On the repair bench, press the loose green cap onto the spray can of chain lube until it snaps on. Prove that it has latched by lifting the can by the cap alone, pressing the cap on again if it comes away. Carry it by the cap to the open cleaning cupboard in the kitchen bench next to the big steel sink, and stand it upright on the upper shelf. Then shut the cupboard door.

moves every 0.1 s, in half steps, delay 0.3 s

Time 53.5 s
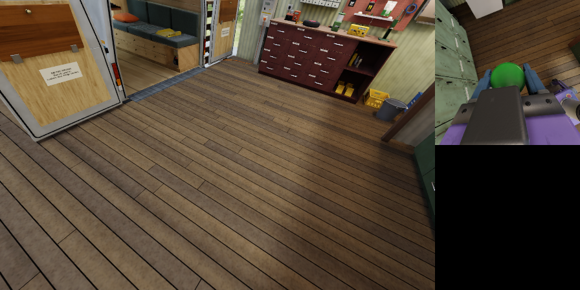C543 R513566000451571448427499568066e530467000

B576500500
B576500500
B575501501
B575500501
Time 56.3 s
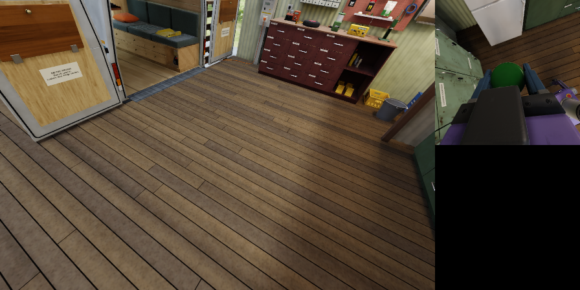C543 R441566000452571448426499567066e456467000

B507500500
hold
B503500498
B508500493
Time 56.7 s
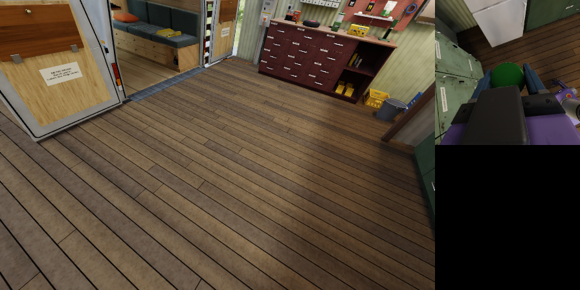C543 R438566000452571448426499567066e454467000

B515500486
B522499478
B529498471
B536498465
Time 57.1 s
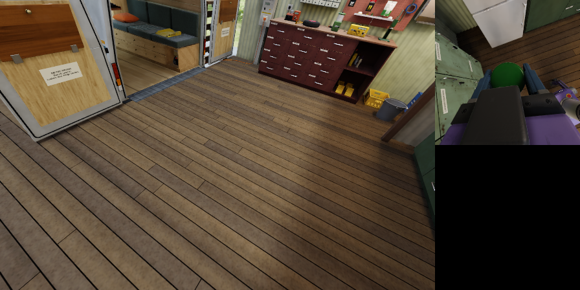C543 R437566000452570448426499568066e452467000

B542497460
B548496454
B554496449
B558496444
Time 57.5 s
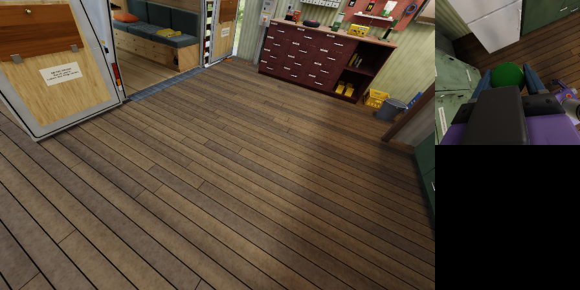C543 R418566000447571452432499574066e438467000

B561495440
B565494437
B569494434
B570494432
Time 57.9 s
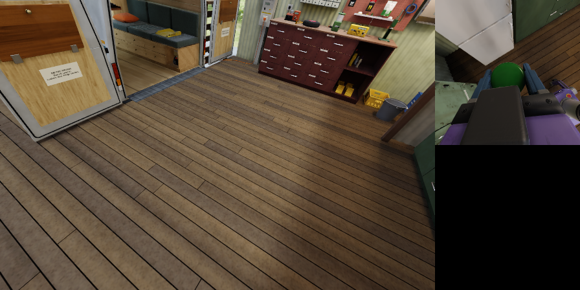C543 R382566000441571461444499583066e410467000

B571493431
B572493431
B573493430
B571494431
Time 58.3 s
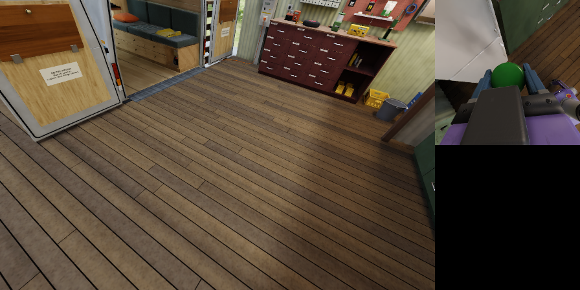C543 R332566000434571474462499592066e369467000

B569494433
B567494435
B564494437
B560495441
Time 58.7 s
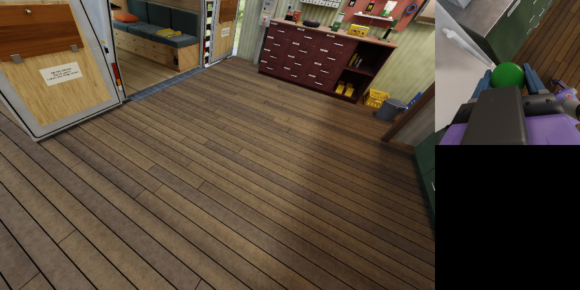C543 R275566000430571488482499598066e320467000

B556495445
B551496450
B546497456
B540498462
